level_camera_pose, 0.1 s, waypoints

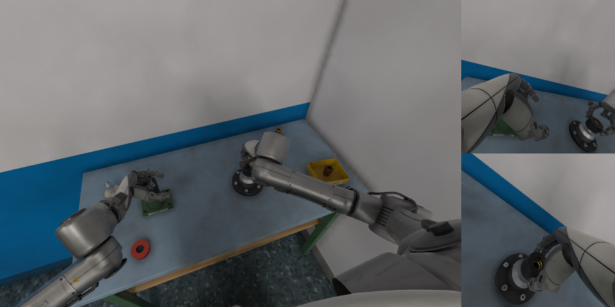R 71 631 500, 1 100 0, -30 0 96, 52, tips 13 16 134, 26 84 136, 7 85 136, -12 47 60. L -199 537 356, 70 59 41, 50 0 -86, 37, tips 13 -14 134, 17 -87 135, 7 -47 80, -11 -43 71. Base. Head -20 48. Camera 738, 0 75 67, 100 0 0
R518658375501600500470500596052t500500500i500500500m500500500r500500500 L450634339570559541550500414037t500500500i500500500m500500500r500500500 B500500500 E500500

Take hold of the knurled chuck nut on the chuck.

R518658375500600500430500571058t499496500i500504500m500503500r500499505 L450634339570559540549500413038 E504500
